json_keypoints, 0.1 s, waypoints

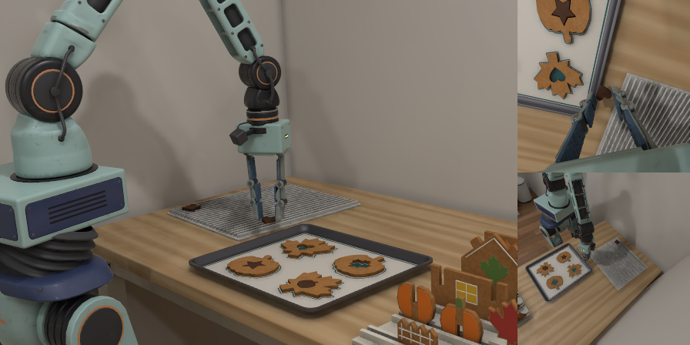R 419 -160 906, 0 1 -100, -28 96 1, 34. Base. Camera -763 -1098 1335, 76 61 -23, 62 -79 -7
{"arm": {"points": [419.1, -160.6, 1026.0, 426.7, -185.7, 905.8, 411.5, -134.2, 906.1]}, "base": [0.0, 0.0, 0.000]}

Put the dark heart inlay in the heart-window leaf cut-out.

{"arm": {"points": [412.1, -184.4, 1027.8, 418.9, -210.6, 907.9, 405.7, -158.8, 907.7]}, "base": [-0.2, 0.0, 0.000]}
